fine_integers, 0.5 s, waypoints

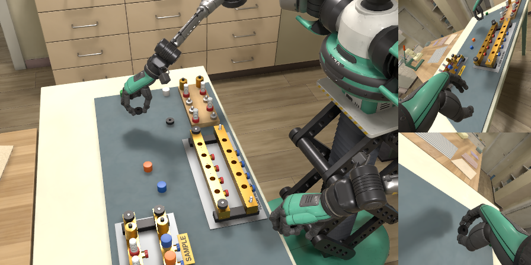R 620 -277 77, 0 -1 -100, 98 -21 0, 19, tips 15 29 124, 23 63 125, 6 64 125, -10 41 57, -22 41 52. L 423 361 157, 0 -1 -100, -74 67 -1, 41, tips 15 -19 124, 23 -75 125, 6 -75 126, -10 -41 66, -21 -39 59. Base. Camera 821 857 945, -26 -72 -65, -94 34 0
61984,-27693,7716,24359,19692,-154,1932,1533,2894,12427,2319,6268,12535,597,6382,12529,-967,4117,5732,-2150,4074,5196,42338,36133,15745,-12663,28730,-118,4103,1491,-1896,12429,2341,-7504,12539,621,-7493,12554,-990,-4059,6578,-2114,-3931,5922,0,0,0

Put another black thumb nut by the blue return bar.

57128,-15402,9034,23038,21301,-148,491,1631,4282,12039,2223,5620,12355,641,5626,12255,-1067,4217,5632,-2150,4174,5096,41793,41925,16983,-15298,27488,-72,4112,1503,-1873,12430,2338,-7511,12536,616,-7488,12573,-995,-4063,6558,-2162,-3965,5910,-19,10,3
